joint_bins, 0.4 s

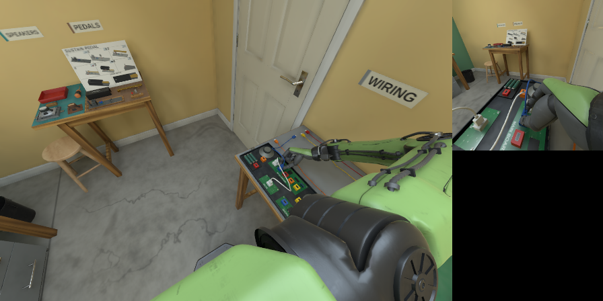R joints -50 84 77 42 105, 331 -469 46, 0 58 -81, 100 3 2, 2, tips 16 36 124, 17 60 126, 7 45 63, -10 43 56. Torso joints 711. Base. Head -29 52. Camera 116 -36 658, 55 -30 -78, -48 -88 0

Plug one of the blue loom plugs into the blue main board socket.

129 128 129 127 128 0 128 129 127 128 126 126 128 128 128 128 128 128 128 128 128 128 128 128
